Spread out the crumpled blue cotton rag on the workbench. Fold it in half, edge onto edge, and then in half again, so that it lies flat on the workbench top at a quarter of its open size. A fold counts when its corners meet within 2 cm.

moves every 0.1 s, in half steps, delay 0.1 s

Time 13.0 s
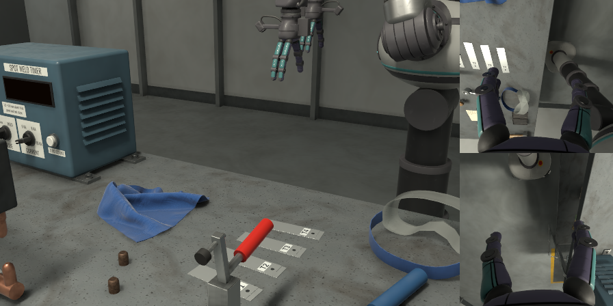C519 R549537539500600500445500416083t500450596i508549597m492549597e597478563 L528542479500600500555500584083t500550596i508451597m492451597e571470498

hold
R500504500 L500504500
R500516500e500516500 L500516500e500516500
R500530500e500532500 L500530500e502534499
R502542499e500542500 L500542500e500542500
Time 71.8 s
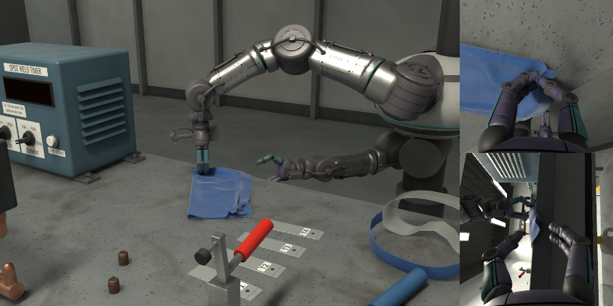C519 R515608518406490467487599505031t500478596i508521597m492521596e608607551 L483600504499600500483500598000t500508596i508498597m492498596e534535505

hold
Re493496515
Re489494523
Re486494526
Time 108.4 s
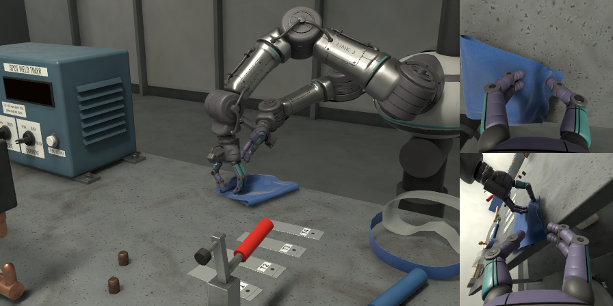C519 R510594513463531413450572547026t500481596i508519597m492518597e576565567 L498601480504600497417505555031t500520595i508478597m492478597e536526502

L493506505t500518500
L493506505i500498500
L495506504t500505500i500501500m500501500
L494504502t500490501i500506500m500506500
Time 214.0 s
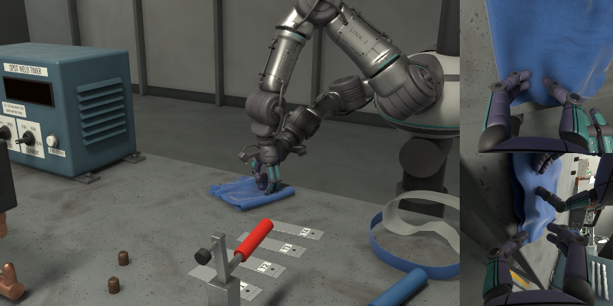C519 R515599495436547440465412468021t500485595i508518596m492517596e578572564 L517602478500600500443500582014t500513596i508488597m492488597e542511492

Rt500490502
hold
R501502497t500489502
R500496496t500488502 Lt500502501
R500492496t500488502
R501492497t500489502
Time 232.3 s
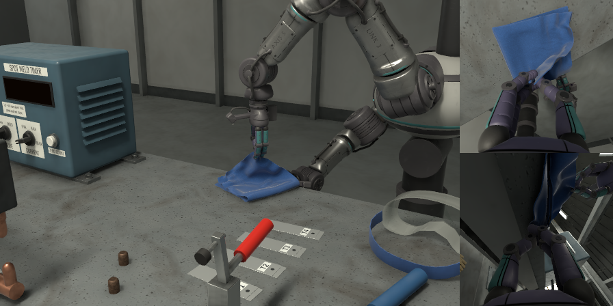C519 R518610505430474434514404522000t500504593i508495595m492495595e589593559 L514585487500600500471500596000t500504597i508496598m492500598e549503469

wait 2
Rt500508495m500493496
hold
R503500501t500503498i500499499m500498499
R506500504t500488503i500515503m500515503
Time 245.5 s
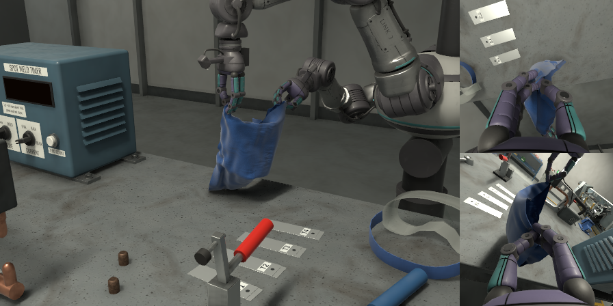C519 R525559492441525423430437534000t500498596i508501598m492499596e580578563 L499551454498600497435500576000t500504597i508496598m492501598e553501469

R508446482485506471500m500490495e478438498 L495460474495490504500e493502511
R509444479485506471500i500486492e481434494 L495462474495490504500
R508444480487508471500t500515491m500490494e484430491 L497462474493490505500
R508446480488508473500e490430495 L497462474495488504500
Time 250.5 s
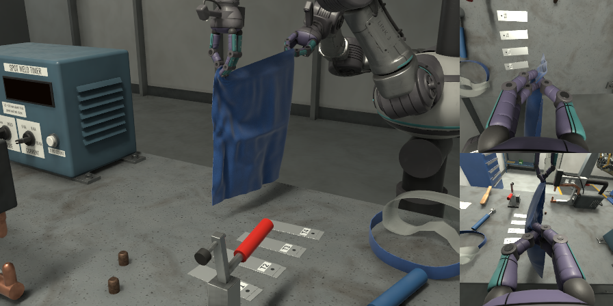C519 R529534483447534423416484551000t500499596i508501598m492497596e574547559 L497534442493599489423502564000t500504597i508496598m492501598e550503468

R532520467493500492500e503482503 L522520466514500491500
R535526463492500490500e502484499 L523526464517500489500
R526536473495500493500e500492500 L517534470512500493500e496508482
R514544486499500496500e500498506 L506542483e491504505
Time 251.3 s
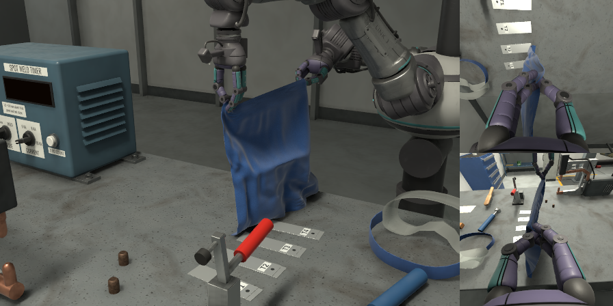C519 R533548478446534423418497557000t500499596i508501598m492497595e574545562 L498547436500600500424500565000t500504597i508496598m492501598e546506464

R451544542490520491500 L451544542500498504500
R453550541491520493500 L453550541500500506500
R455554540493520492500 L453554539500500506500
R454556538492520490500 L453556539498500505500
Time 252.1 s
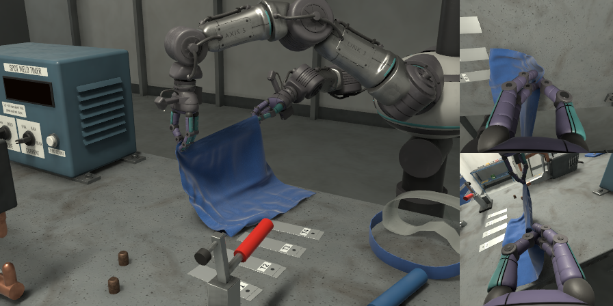C519 R512570496429532437439517578000t500499596i508501598m492497595e576562567 L477570454492600498423495564000t500504597i508496598m492501598e533519472

R456552538488522496500 L456552538499500522500
R456552538490522495500 L456552538499500522500
R456552536489522493500 L458552537499500520500
R458550535487522494500 L458552537499500522500
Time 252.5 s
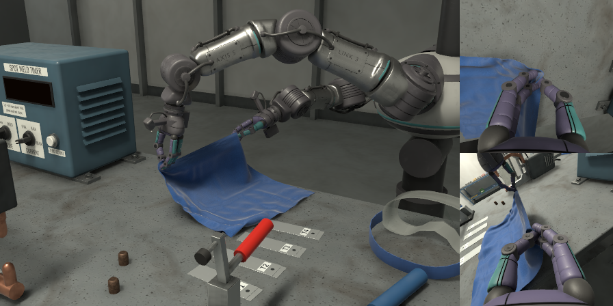C519 R502582504421530447454526585000t500499596i508501598m492497596e577571564 L467582462477597498425484564000t500504597i508496598m492501598e529525477

R461546534488520496500 L461546534500500523500
R464542530488518496500 L464540530500500523500
R469534526489516498500 L469534526501502521500
R474528522490514497500 L474528522501502521500
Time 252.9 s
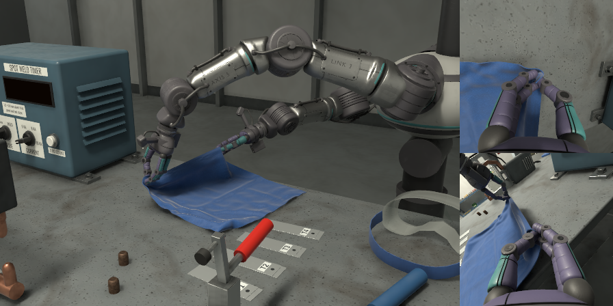C519 R493593512414528457468537587000t500499596i508501598m492497596e578576557 L457592470459591498430470564000t500504597i508496598m492501598e526534481

R482520515493512498500e493486481 L481520518500500517500
R488512513496508500500e489472493 L488514513500500511500
R495506510497502499500 L493506505500500506500
R500500504
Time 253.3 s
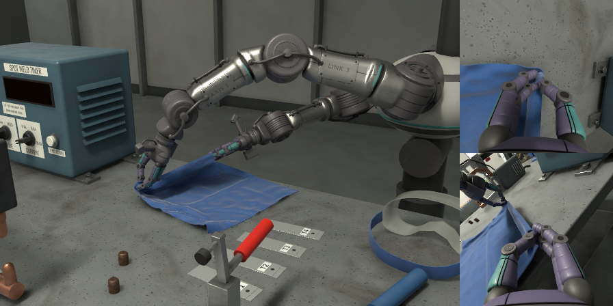C519 R490596515412527461474540588000t500499596i508501598m492497596e577573554 L454596473451587498433464565000t500504597i508496598m492501598e526536482

hold
hold
R507490491505496502500 L508490493499502492500
R516480481510490503500 L518480485497506486500
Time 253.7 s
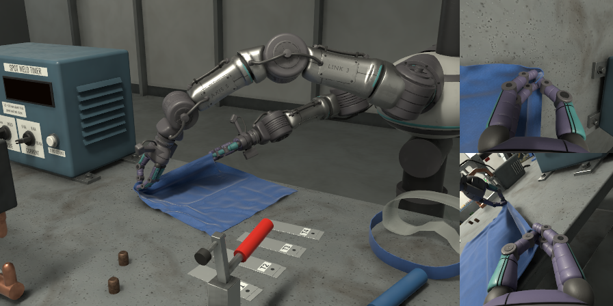C519 R490596515412528461473540588000t500499596i508501598m492497596e577572555 L454596473452588499433464565000t500504597i508496598m492501598e526536482

R527474475515484505500e500496530 L525474476495508481500
R534470470518478508500e501496532 L530470472495508476500
R538470469519476510500e502498529 L534468470497506475500
R539472466518476513500e505500524 L535470468498502477500
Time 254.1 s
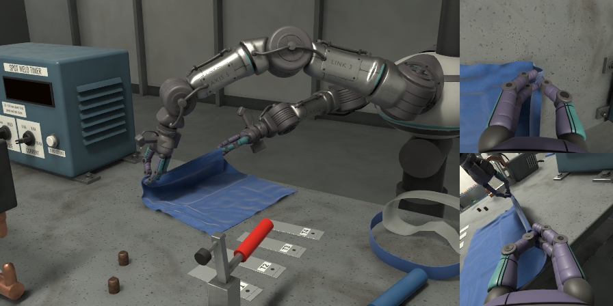C519 R497589508418529451458526587000t500499596i508501598m492497596e577571562 L461589467468595498432478570000t500504597i508496598m492501598e527531479

R539472466518476513500e502500516 L535472468501500478500
R539474466518476515500 L535474468501500478500
R539480466516476515500 L537480467501500478500
R540488464517476517500 L537488467501500480500
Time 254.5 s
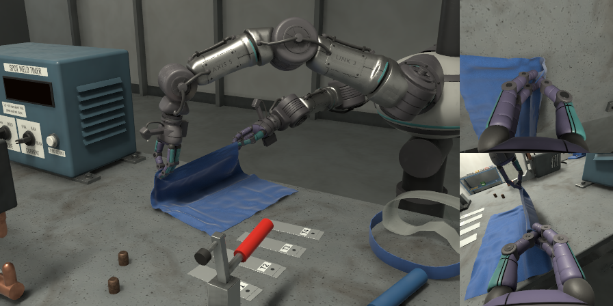C519 R504585501423528442443511581000t500499596i508501598m492497596e577570564 L468584460482598498429488570000t500504597i508496598m492501598e528529476

R540496464517478517500 L535496468501500480500
R538502465518480519500 L535502468501500480500
R537508467518482519500e505518496 L535508468503500484500
R535512468518482519500e506522493 L534512470502500489500
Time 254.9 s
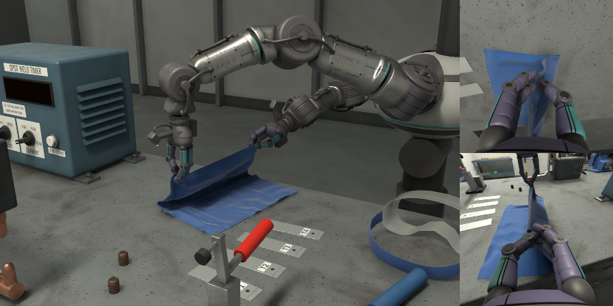C519 R514585492430526433429490570000t500499596i508501598m492497596e578571565 L477584452497600500428498570000t500504597i508496598m492501598e529527471

R534516470518482521500e508524493 L533518473
R532522471519484523500e509526490 L529522474499500498500
R529526474517484522500e509526490 L528524477
R526524478516484520500e509524490 L526524478
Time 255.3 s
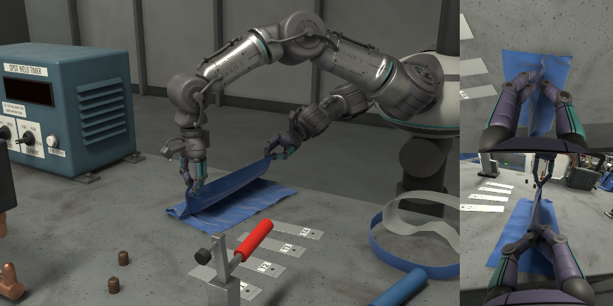C519 R520588487435525429425472559000t500500595i508501598m492497596e579575564 L483588447500600500428500569000t500504597i508496598m492501598e530525469

R521518482512488515500e507520491 L519518482
R514512486508494510500e506514493 L513512489
R508506493504498505500 L507506495
R504502499501498502500
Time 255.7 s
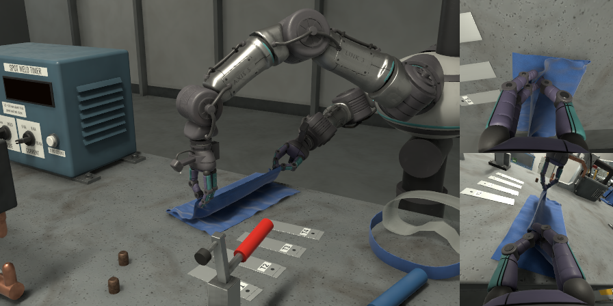C519 R524592483437524426424460551000t500500595i508501598m492497596e581580562 L487592444500600500428500569000t500504597i508496598m492501598e531524467

hold
hold
R503502497507498502500 L505502496503500503500
R508504493513496506500 L508506493507500506500
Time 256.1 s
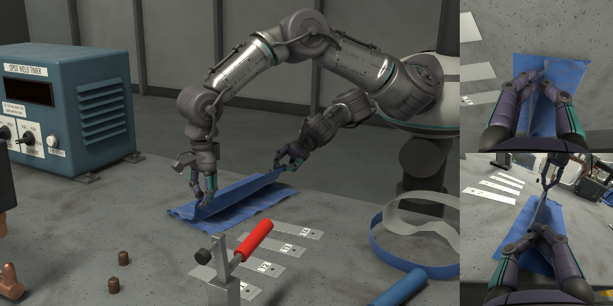C519 R524592483438524425424459550000t500500595i508501598m492497596e581580562 L487592444500600500428500569000t500504597i508496598m492501598e531524467

R511508489519492510500e496492495 L511510489510502509500
R513510489526490512500e496492495 L513512489511502511500
R514510486528488511500e493488492 L512512487511502513500e518490461
R514510486526488512500e488478492 L512514487513502512500
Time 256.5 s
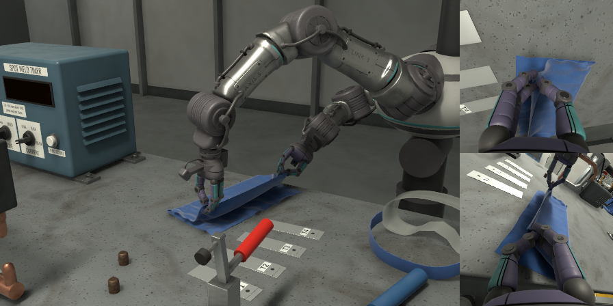C519 R526594481441532426425446538000t500500595i508501598m492497596e580578561 L489594442493599508429490570000t500504597i508496598m492501598e533522462

R513512489526488514500e488476492 L511516489513502512500
R512514491526488514500e488474492 L512516491513500512500
R508514493526488514500e492480490 L509516495514500514500
R503512497524490512500e494488489 L505518496514500514500
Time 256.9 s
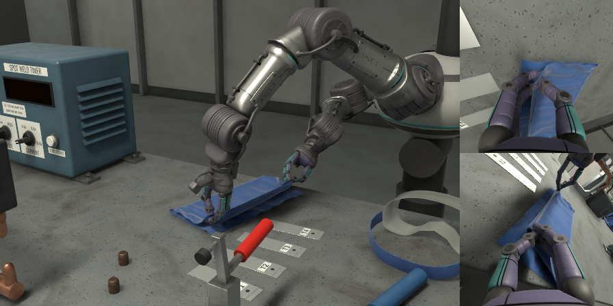C519 R529597478444541428428433519000t500500595i508501598m492497596e577573559 L491598440483597518431476569000t500504597i508496598m492501598e536522454

R503510497517492511500 L503516497511500511500
R502508499511494507500 L503510497507500506500
L502504499503500503500
R500500500
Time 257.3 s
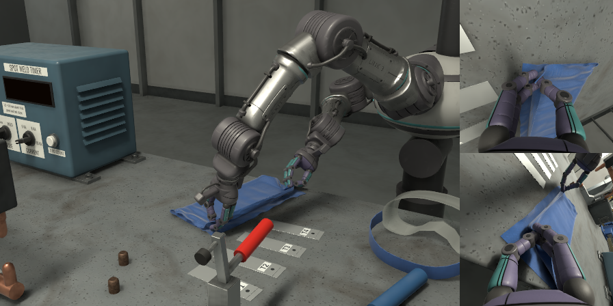C519 R529600478445545430432427507000t500500595i508501598m492497596e576571557 L492601439476594524434466567000t500504597i508496598m492501598e539523447

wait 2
Rt500512493 L500498500t500483490
R500498500t500506496i500492495m500497498 L500494500t500490494i500509495m500505496
Rt500494499i500504498m500508500 Lt500503498i500497498m500493499
Rt500486501i500512499m500516501 Lt500512499i500489499m500484500
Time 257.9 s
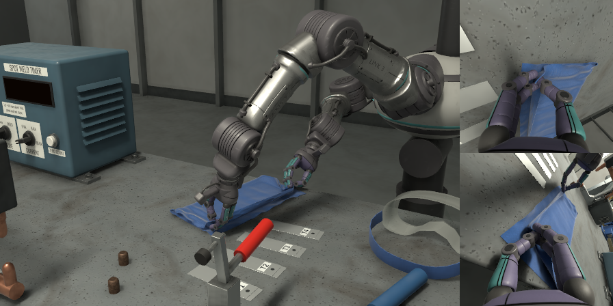C519 R529600478445545430432427507000t500500595i508501598m492497596e576571557 L492600439476594525434466567000t500504597i508496598m492501597e539523447

Rt500484502i500514499m500518502 Lt500514499i500487499m500482500
Rt500483502i500513499m500520502 Lt500512500m500485500
Rt500492501i500506500m500510501 Lt500505500i500495500m500493500
Rt500498500i500502500m500502500 Lm500498500
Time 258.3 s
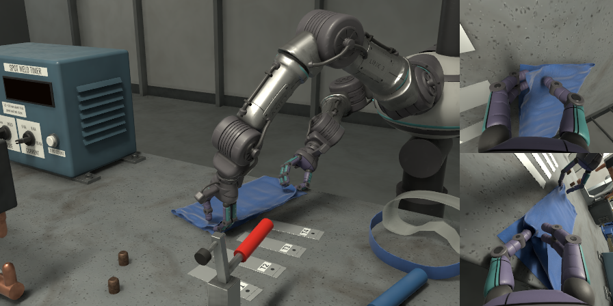C519 R529600478445545430432427507015t500486596i508513597m492513597e576571557 L492600439476594525434466567020t500516596i508485597m492485597e539523447

Rt500502500
Rt500507498i500495499m500494499
Rt500512495i500491497m500491497
Rt500513495i500489497m500490497
Rt500495502i500503501m500503501
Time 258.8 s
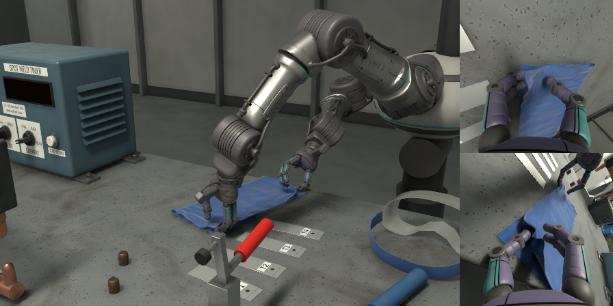C519 R529600478445545430432427507011t500490594i508512596m492511596e576571557 L492600439476594525434466567023t500518596i508484597m492483597e539523447

Ri500506502
hold
Rt500496501
R509494507 L502492499
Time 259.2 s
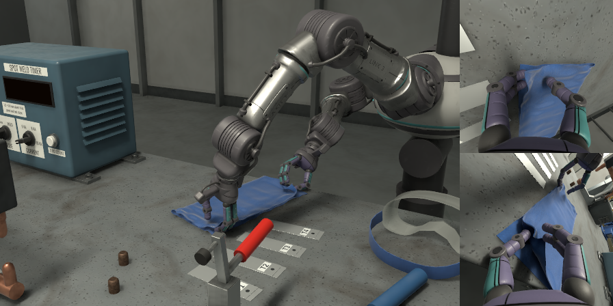C519 R529600478445545430432427507016t500486596i508513596m492514597e576571557 L492600439476594525434466567023t500518596i508484597m492483597e539523447

R520490520 L504480499
R526486531496502500500 L506470500497500499500
R530486534490504495500 L507468502497500497500
R528490530483506489500 L507472508494500496500
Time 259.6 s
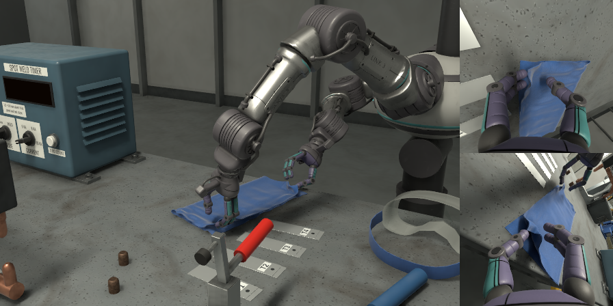C519 R533598481444545430432427508018t500485596i508514597m492514597e577572563 L492596439477594524434467567023t500518596i508484597m492483597e541520448

R524494525477508485500 L507474512491500493500
R523494521473510484500 L507478519489502489500
R522494519473510484500 L508488527487502488500
R522494519475510484500 L509494529486502486500
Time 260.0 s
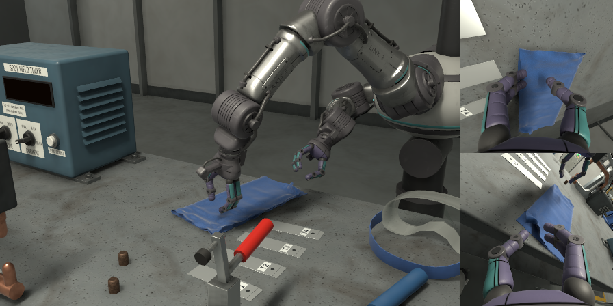C519 R538596487444538426426437523018t500485596i508514597m492514597e582579571 L494591441482597518432474569023t500518596i508484597m492483597e541516454

R520494520473512484500 L509496529486502484500
R520494518473512484500e542550510 L506494528484502487500
R521496518473510484500e547552506 L505494526485502488500
R521496516475508486500e545546500 L506496521489502489500
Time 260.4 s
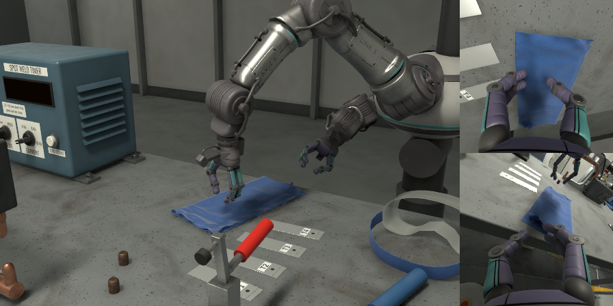C519 R543595491442530424422453541018t500485596i508514597m492514597e590589574 L495590448493599507431490572023t500518596i508484597m492483597e538514465

R516496513481506488500e538536499 L505498519492502490500
R510496509489504493500e523520500 L502500512493500494500
Re509506501 L502500506
hold
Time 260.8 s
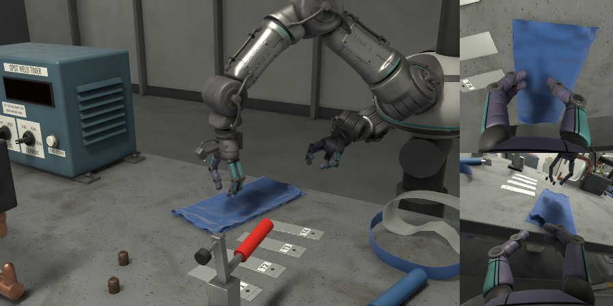C519 R546594494441524423421466551018t500485596i508514597m492514597e598596574 L497589451499600500432500573023t500518596i508484597m492483597e537514472

R500500500500500500500
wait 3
L499498498
hold
hold
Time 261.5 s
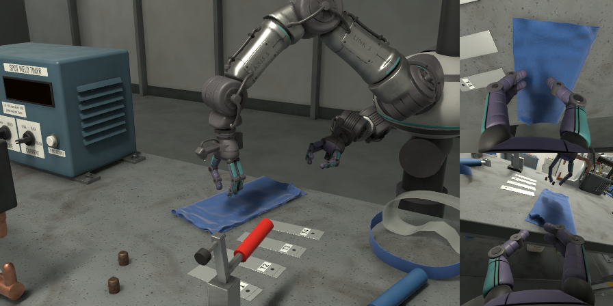C519 R546594494440524423421466551018t500485596i508514597m492514597e598596574 L496589451500600500432500573023t500518596i508484597m492483597e537514472

R500500500497502497500i500501500 L503498503
R499504503484504480500t500497500i500503500m500503500 L511502513t500503500i500496500m500497500
R498510507470508464500 L519506527500502500500t500507500i500493500m500493500
R499512509459510453500 L525508538t500510500i500490500m500490500
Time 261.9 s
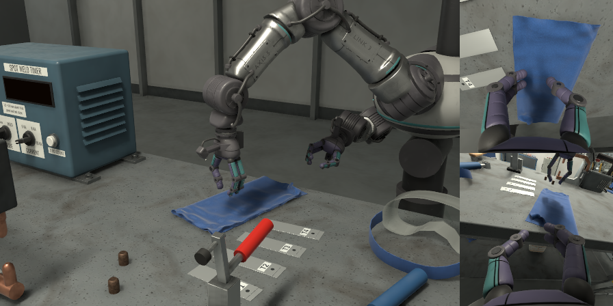C519 R546594495441524423420474554019t500484596i508515597m492515597e599597574 L497589453500600500432500573024t500518596i508483597m492483597e537513473

R497512510455512448500 L529508545t500511500i500488500m500488500
R497512510454512445500i500501500 L533510549500502500500t500511500i500489500m500489500
R497514510454512445500 L535514549
R496514512454512445500 L532516546
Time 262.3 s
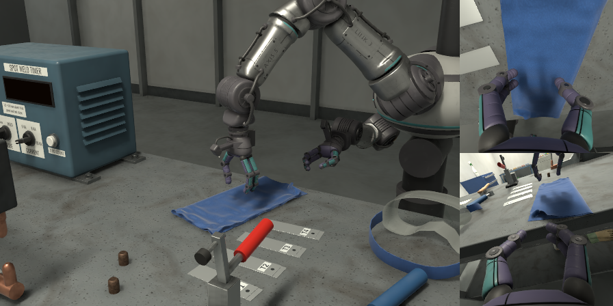C519 R546597497443520421424523561023t500482596i508517597m492517597e605601572 L504592462500600500433500574048t500530596i508471597m492471597e540510479

R495514510452514445500 L528516541
R497514510452514445500 L521520533
R499512509455512446500e520512490 L515522522499502498500
R497514510455512446500e519510489 L509524514
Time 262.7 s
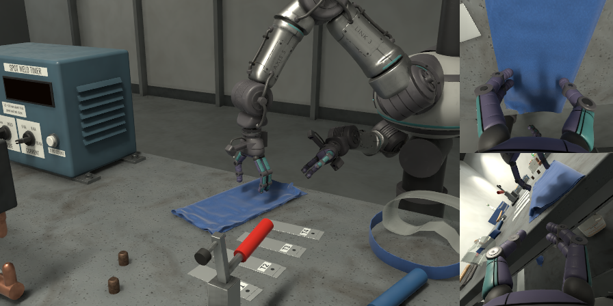C519 R545600499442515420450571550024t500482596i508517597m492517597e610606569 L510596471500600500433500574055t500534596i508467597m492467597e542509484

R495514510455512446500e522512483 L506522511
R498510507460510455500e521512482 L504518505
R500508506470508464500 L503516503
R500504504483504478500
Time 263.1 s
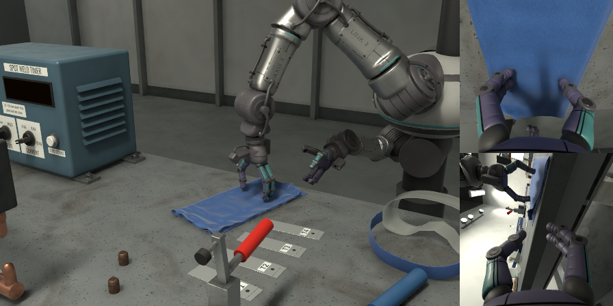C519 R544603501440511420490597521024t500482596i508517597m492517597e616608565 L511601473500600499434501575056t500534596i508467597m492467597e540512485

hold
L500500500
hold
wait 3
L500502500
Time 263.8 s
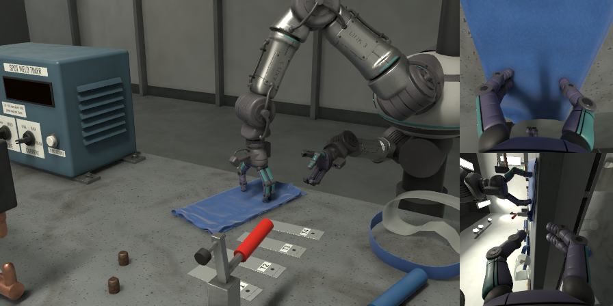C519 R544603501440511421496598517024t500482596i508517597m492517597e616608565 L511602473500600499434501575056t500534596i508467597m492467597e539512484

hold
L500502500
L502502499
hold
L500502500i500499500
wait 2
L501502504501496502500
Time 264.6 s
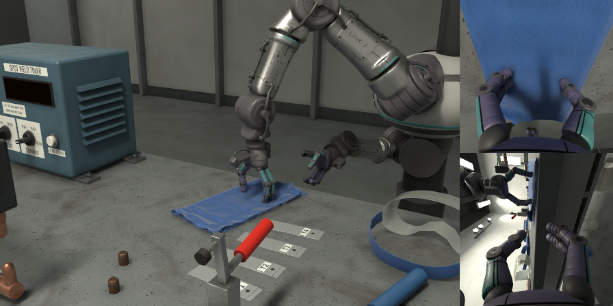C519 R544603501440511421496598517024t500482596i508517597m492517597e616608565 L511602473500600499434501575056t500534596i508467597m492467597e539512485

L503502514503490501500m500499500
L503504520502484499500
R500500500 L502504523500482500500
L502502523500482500500i500501500m500501500
